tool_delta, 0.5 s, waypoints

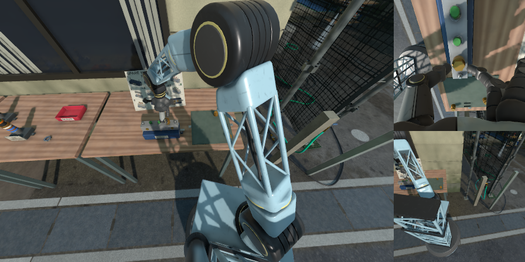R -193 632 548, 0 100 -1, 6 1 100, 35, tips 0 -31 176, 30 124 157, 0 28 178, -30 122 159. Base. Camera 1626, 0 82 57, 100 0 0

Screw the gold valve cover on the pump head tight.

R500500501501500387499t500499500i500500500m500500500r500503497
